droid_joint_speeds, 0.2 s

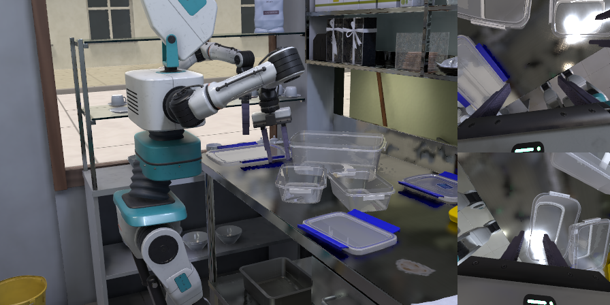R joints 119 34 -114 121 99 -76 24, 397 -144 130, 14 -9 -99, 83 -53 17, 50. L joints 119 30 -103 111 114 -84 52, 380 90 194, 1 0 -100, -43 -91 -1, 128. Torso joints 372. Camera -395 -1659 592, 36 90 -25, 93 -38 -3

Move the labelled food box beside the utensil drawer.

[0.01, 0.00, 0.00, 0.02, -0.02, 0.00, 0.02, 0.61, 0.00, 0.00, 0.00, 0.00, 0.00, 0.00, 0.00, 0.00, 0.000]
